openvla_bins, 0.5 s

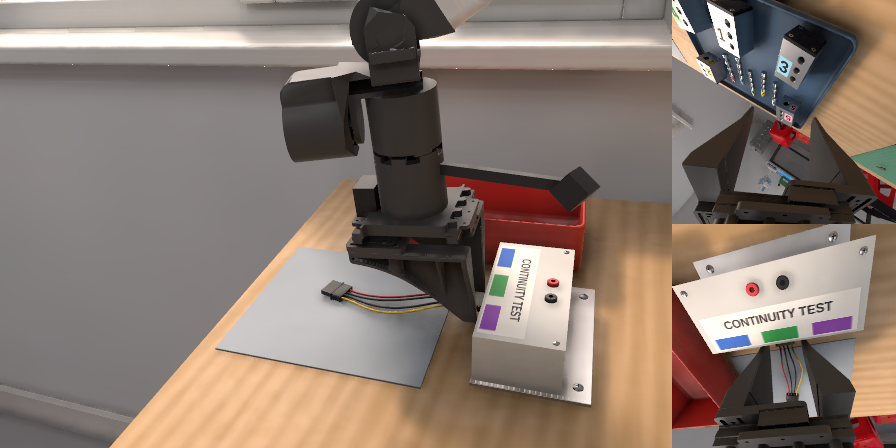R 122 64 562, 16 88 44, -35 47 -81, 41. L -88 249 58, -20 49 85, -32 78 -53, 75. Camera 354, -8 -89 -46

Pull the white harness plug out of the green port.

128 129 127 128 128 131 59 128 128 128 128 128 128 255
